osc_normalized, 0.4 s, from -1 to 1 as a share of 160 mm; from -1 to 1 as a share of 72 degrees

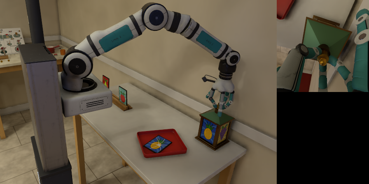R 692 -234 1075, 0 0 -100, 87 -50 0, 21, tips 0 -18 146, 97 -32 141, 11 15 146, -11 15 146, -100 -33 140. Base. Camera -176 -884 1591, 47 78 -42, 87 -50 4

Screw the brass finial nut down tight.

[0.000, 0.002, -0.001, 0.002, 0.001, -0.158, 0.69, 0.000, -0.039, 0.015, 0.012, -0.003, -0.009, 0.016, 0.023, 0.010, -0.025, 0.036, 0.015, 0.000, 0.000, 0.000, 0.000, 0.000, 0.000]
